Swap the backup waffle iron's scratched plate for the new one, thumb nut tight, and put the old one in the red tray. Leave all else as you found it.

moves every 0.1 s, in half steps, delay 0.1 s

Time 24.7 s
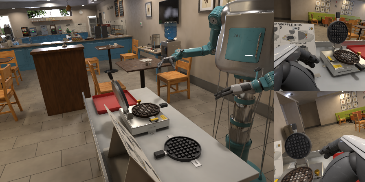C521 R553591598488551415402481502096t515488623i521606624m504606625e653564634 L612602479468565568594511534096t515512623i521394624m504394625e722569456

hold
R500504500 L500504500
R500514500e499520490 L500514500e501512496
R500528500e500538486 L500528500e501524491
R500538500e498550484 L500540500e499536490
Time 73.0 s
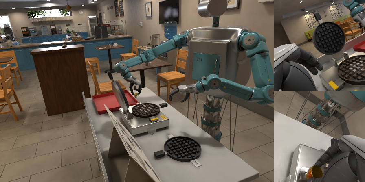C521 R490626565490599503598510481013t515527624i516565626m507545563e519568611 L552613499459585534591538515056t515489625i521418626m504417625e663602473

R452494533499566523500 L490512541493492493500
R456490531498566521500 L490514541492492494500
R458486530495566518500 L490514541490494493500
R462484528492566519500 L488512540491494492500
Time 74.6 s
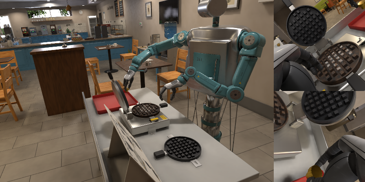C521 R476621581476597503442488420013t516527624i516565626m507545563e535563660 L542625533475597504593522529056t515489625i521418626m504417625e638612506

R497514537465560513500e543532526 L486512539492494494500e457486507
R494508542463556519500 L487514537493494493500e457484510
R493502543468546522500 L490512534493494493500e462484513
R493498539475534519500 L493510529494494494500e471486514
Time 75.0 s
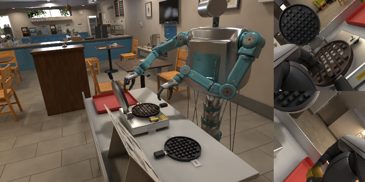C521 R475623588464593489418463456013t516527624i516565626m507545563e544569666 L540628541480598497593519532056t515489625i521418626m504417625e629609509

R495498530482522517500 L495506518e478490507
R496498521489514512500 L498504511498498499500e484492499
R498498511496508507500 L498502506498500499500
hold
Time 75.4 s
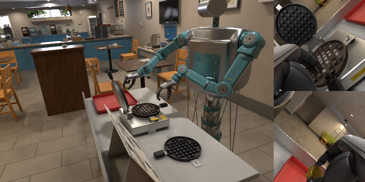C521 R473623594453587485417451473013t516527624i516565626m507545563e553576669 L539629545483598494592518534056t515489625i521418626m504417625e624607510

hold
hold
L500518500e498498489
L500536500e496496478
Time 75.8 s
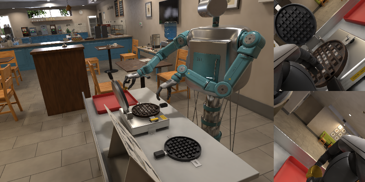C521 R473622594452587485417450474013t516527624i516565626m507545563e553577669 L539629545483598494592518534056t515489625i521418626m504417625e624606510

L499540497e493492474
R500500500 L501536498e491492477
L500528500e492492483
L500524500e493494488
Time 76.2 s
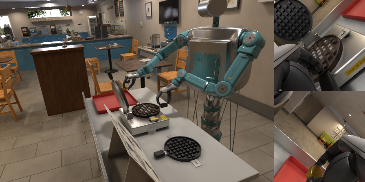C521 R473623594452587485417450474013t516527624i516565626m507545563e553577669 L539638545483598493592518534056t515489625i521418626m504417625e622605506

L500516500e495494489
L500512500e494496491
L500506500e494496494
hold
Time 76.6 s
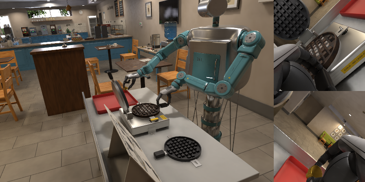C521 R473623594452587485417450474013t516527624i516565626m507545563e553577669 L539641545483598494592518534056t515489625i521418626m504417625e621604503

Li500499500
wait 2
Li500498500
Lt500496500i500505500m500505500
hold
Lt500496500m500505500
L500502500t500501500i500501500m500505500
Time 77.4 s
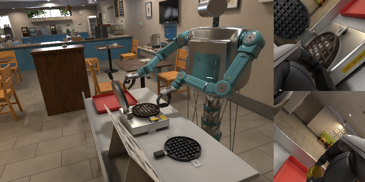C521 R473623594452587485417450474013t516527624i516565626m507545563e553577669 L539641545483598494592518534051t515487625i521421626m504420625e621604503

Lm500505500
Lm500505500
Lt500499500i500501500m500501500
Lt501486499i500509499m500504499
Lt502473495i499517497m500508498
Lt503465491i499523495m500512497
Li499522494m500512497
Lt503465491i500525494m500514497
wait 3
L502498501501500506500
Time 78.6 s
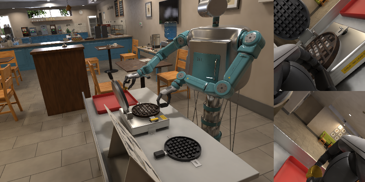C521 R473623594452587485417450474013t516527624i516565626m507545563e553577669 L539641545483598494592518534047t515485625i522424626m504423625e621604503

L502496501501500510500e503498485
L501494503502502508500
L499494504503502507500e492492483
L497492508503502507500
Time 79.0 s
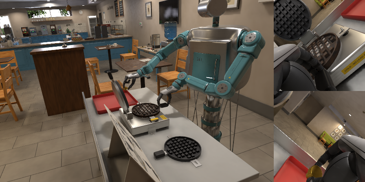C521 R473623594452587485417450474013t516527624i516565626m507545563e553577669 L539641545479598495592521534047t515485625i522424626m504423626e621603501

L497492508e489490491
L497490508502502504500e487488491
L497490505502502504500e489490491
L499486504506500506500e497496491
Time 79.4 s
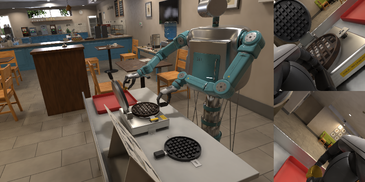C521 R473623594452587485417450474013t516527624i516565626m507545563e553577669 L538640547478598497592522533047t516485625i522424626m504423626e618601499

L499482504504500508500
L498480506503500507500
L496478509501500506500e487488498
L494478513e478482500
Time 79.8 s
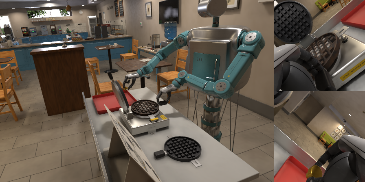C521 R473623594452587485417450474013t516527624i516565626m507545563e553577669 L538637548476597501591522534047t516485625i522424626m504423626e618600498

L494478516498498503500e477484506
L498478518497498501500e478490514
L499476519494498501500
L503476517493500500500
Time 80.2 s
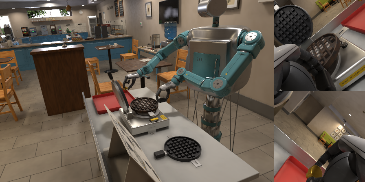C521 R473623594452587485417450474013t516527624i516565626m507545563e553577669 L537633551477597500591521535047t516485625i522424626m504423626e613597499

L506476513492500502500
L508474513490500501500
L510474514490500501500
L506482509
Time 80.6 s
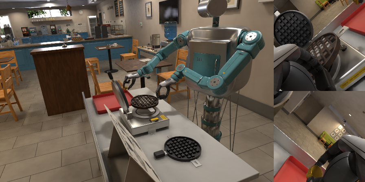C521 R473623594452587485417450474013t516527624i516565626m507545563e553577669 L538628554479598495592521534047t516485625i522424626m504423626e610596503

L502492504495500504500
hold
hold
R504492501501508503500 L508484481501506503500
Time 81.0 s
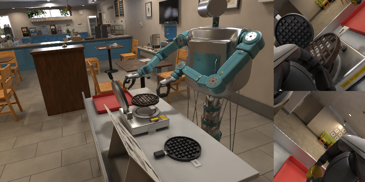C521 R473623594452587485417450474013t516527624i516565626m507545563e553577669 L539627555480598492592522534047t516485625i522424626m504423626e609595504

R506482502499518504500 L518472459501516503500
R511468502500526507500 L525468433498524503500e524486406
R514458507502532511500 L531470417498530503500e537478386
R516452513502534511500 L537468412499534504500e552474378
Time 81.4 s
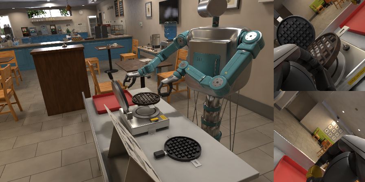C521 R474619595448585491416448483013t516527624i516565626m507545563e555580667 L542622547479598495595521524047t515485625i522424626m504423626e612594493

R517450514502536511500 L541468417499534504500e561470387
R519450518505536511500 L541470431498528503500e557466406
R519450522505536511500 L536472445499522502500
R517452525504536508500 L527480463501514503500
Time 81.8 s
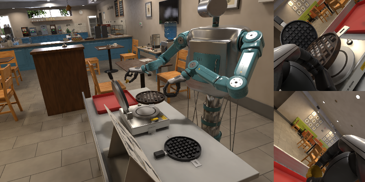C521 R478608598441581507419441503013t516527624i516565626m507545563e556588662 L550616530478598499598522501047t515485625i522424626m504423626e623588469

R517452528506538506500 L517486475501508503500t502465490i498524493m501514495
R518454534507538504500e481516463 L509492487501504503500
R518454538506538502500e487520462
R516458544506536499500e501532455
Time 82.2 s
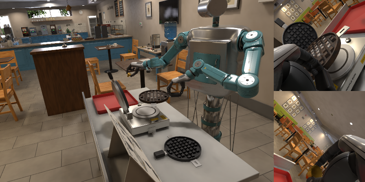C521 R481598605442577525426437523013t516527624i516565626m507545563e554593654 L554614524479598501598521494047t515485625i521424626m505423626e629584462

R516464549503536495500e508536452
R509474544503532495500e505530456
R503482535502524497500e502522461
R497486522502516497500e498514470
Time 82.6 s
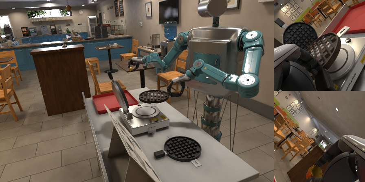C521 R485590615452578541432438539013t516527624i516565626m507545563e555599645 L554614524479598501598521494047t514485624i521424626m505423626e629584462

R496488514501510498500e496508478
Re497504486
R499498502502502501500 Lt504465491
hold
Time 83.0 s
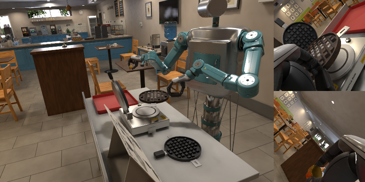C521 R484588619457578545435439545013t516527624i516565626m507545563e554602641 L554614524479598501598521494047t514485624i521424626m505423626e629584462

hold
B500500499
B500496493
B500489482
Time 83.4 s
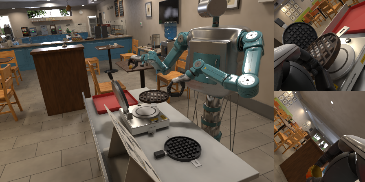C521 R484588619457578546435438544013t516527624i516565626m507545563e554602640 L554614524479598501598521494047t515485624i521424626m505423626e629584462

B501481470
R497502505498500499500 B501473458
B500466447
R501500503 B500461438
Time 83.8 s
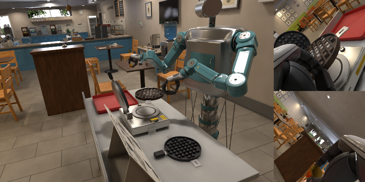C521 R484588638461578549439438550013t516527624i516565626m507545563e556602653 L546614537479598503597521485047t515486624i521424626m505424626e615584469

B500458432
B500455428
B499454426
B499454426
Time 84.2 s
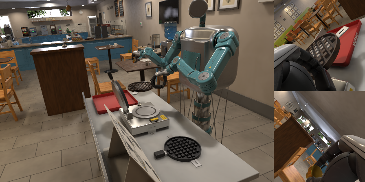C521 R491588682472578556451439561013t516527624i516565626m507545563e564602683 L531614572481598508592521466047t515486624i521424626m505424626e585584490

B499455428
B500458433
B500463440
B500468449
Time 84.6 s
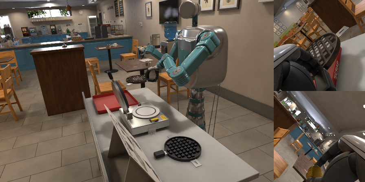C521 R508588728485578560465439571013t516527624i516565626m507545563e580602712 L523614611483598511582521446047t515486624i521424626m505423626e557584520

B500475459
B501482471
B501490483
hold
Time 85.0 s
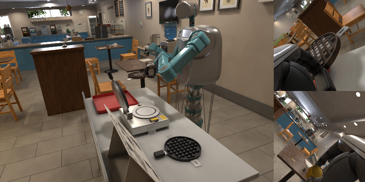C521 R524588753493578562475439575013t516527624i516565626m507545563e592602727 L523614635484598513574521436047t515486624i521424626m505423626e545584540

hold
hold
hold
hold
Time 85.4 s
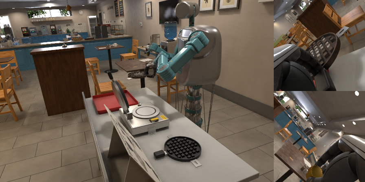C521 R525588754494578562476438575013t516527624i516565626m507545563e593602728 L523614636484598514574521435047t515486624i521424626m505423626e544584541

L481506490502498504500
L461518476502496504500
L438530464502492504500
L425538457503490502500
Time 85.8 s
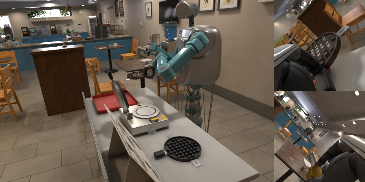C521 R525588754494578562476439575013t516527624i516565626m507545563e593602728 L518616634484598513574521436047t515486624i521424626m505423626e545584539

L420542454503488502500
L420542454504486505500
L419542456504486505500e503496488
L416540454502486504500e500494493
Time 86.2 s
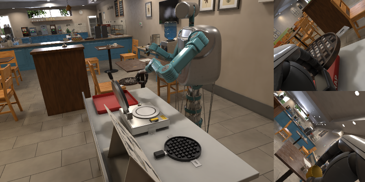C521 R525588754494578562476439575013t516527624i516565626m507545563e593602728 L502625625483598512579521443047t515486624i521424626m505423626e547583533

L416538454502486504500
L417538455504486505500
L418538457501486506500
L418536460501486506500
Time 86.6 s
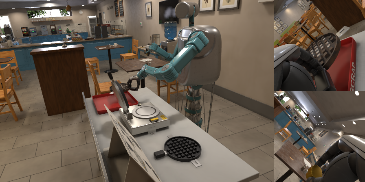C521 R525588754494578562476439575013t516527624i516565626m507545563e593602728 L484635615482598511585521451047t515486624i521424626m505423626e547582533

L431534466502488504500
L449532476502490504500
L469526485
L486518493501496506500
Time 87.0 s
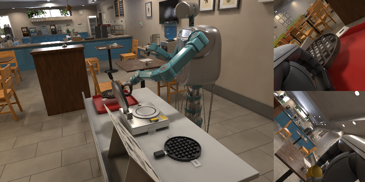C521 R525588754494578562476439575013t516527624i516565626m507545563e593602728 L469643607481598509589521459047t515486624i521424626m505423626e545583538

L496510499
hold
hold
hold
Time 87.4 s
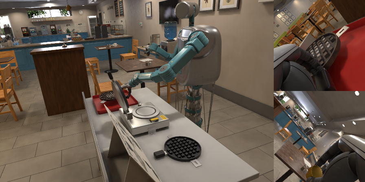C521 R525588754494578562476439575013t516527624i516565626m507545563e593602728 L467646606480598508589522461047t515486624i521424626m505423626e545585540

hold
hold
L498494499
hold
hold
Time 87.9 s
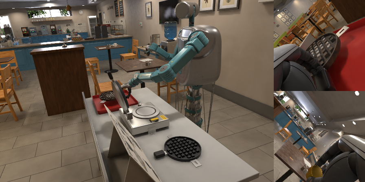C521 R525588754494578562476439575013t516527624i516565626m507545563e593602728 L467646606480598508589522461047t515486624i521424626m505423626e545584540

hold
L499508497
L499522497
L499536497
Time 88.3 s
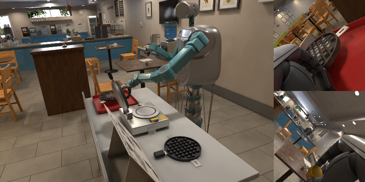C521 R525588754494578562476439575013t516527624i516565626m507545563e593602728 L467647606480598508589522461047t515486624i521424626m505423626e545585540

L499542497499502504500
L499540497
L498528499
L500516500
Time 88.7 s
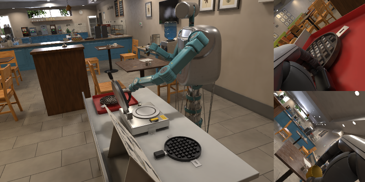C521 R525588754494578562476439575013t516527624i516565626m507545563e593602728 L466656605480598507589522460047t515486624i521424626m505423626e546588544

L500508500
L498502499
hold
L500500500
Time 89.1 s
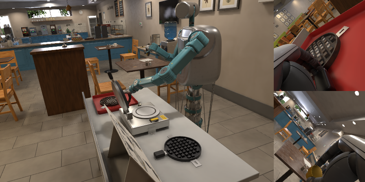C521 R525588754494578562476439575013t516527624i516565626m507545563e593602728 L466658605480598507589522460047t515486624i521424626m505423626e546589545

hold
L500502500500500500500t502473494i500518496m500510497
Lt501491499i500506499m500504499
Lt500501500i500499500m500499500
L501500498502500504500t500501500
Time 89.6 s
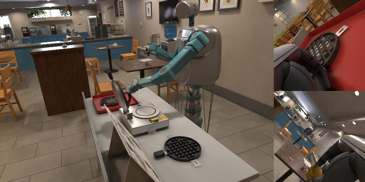C521 R525588754494578562476439575013t516527624i516565626m507545563e593602728 L466658605481598507589520460047t515486624i521424626m505423626e546588546

Lt500502500i500498500m500498500
Lt500502500i500498500m500498500
L500502500t500505500i500495500m500495500
Li500495500
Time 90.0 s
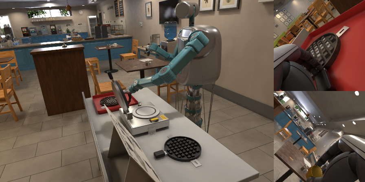C521 R525588754494578562476439575013t516527624i516565626m507545563e593602728 L466658605480598508589522460052t515488624i521421626m505421626e546589545

Lt500504500i500497500
Lm500499500
Lt500502500
L501500498
L501496498
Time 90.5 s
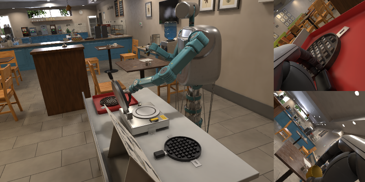C521 R525588754494578562476439575013t516527624i516565626m507545563e593602728 L466658605479598508589522460058t515490624i521417626m504417626e546589545

L501480498499500502500e496488485
L503462495499502504500t500499500
L513444480496502509500
L525434462493504514500t500498500
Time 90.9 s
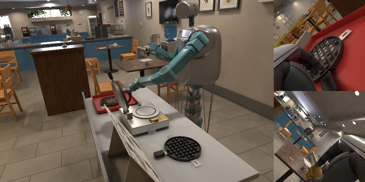C521 R525588754494578562476439575013t516527624i516565626m507545563e593602728 L467653604477597507588524459059t515491624i521417626m504417626e546587542

L544436438490508522500
L557442418490510527500
L564442411490508529500
L567442410490506527500
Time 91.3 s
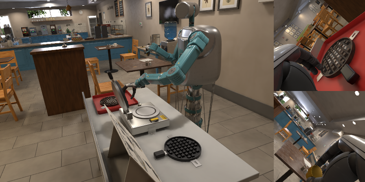C521 R525588754494578562476439575013t516527624i516565626m507545563e593602728 L476639590461592502581535452058t515490624i521417626m504417626e555585524

L566440414489502524500e576458414
L565438421491500521500
L555444431494498513500
L544456445496496507500
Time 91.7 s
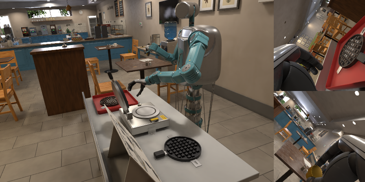C521 R525588754494578562476439575013t516527624i516565626m507545563e593602728 L490625572446584496573544449058t515489624i521417626m504417626e572577505

L529474459
L519490472
L511498483498500499500
hold
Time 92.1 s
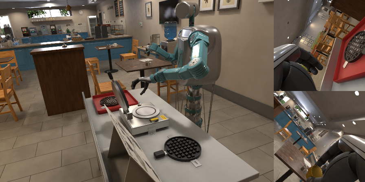C521 R525588754494578562476439575013t516527624i516565626m507545563e593602728 L496620564445583494573545449058t515489624i521417626m504417626e580568498

hold
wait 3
L500502500
hold
hold
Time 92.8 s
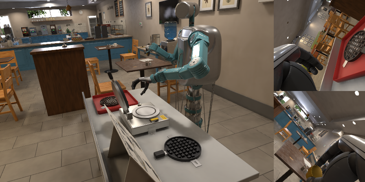C521 R525588754494578562476439575013t516527624i516565626m507545563e593602728 L496620564445583494573545449058t515489624i521417626m504417626e580568498

hold
B499502500
B497506499
B494511498
B491517497
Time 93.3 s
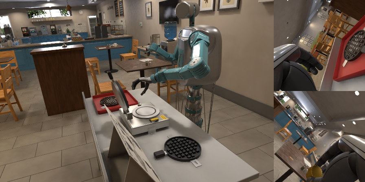C521 R526588753494578562476439575013t516527624i516565626m507545563e594602727 L496620563445583494573544449058t515489624i521417626m504417626e581568497

B488522496
B485528494
B482533493
B480537492
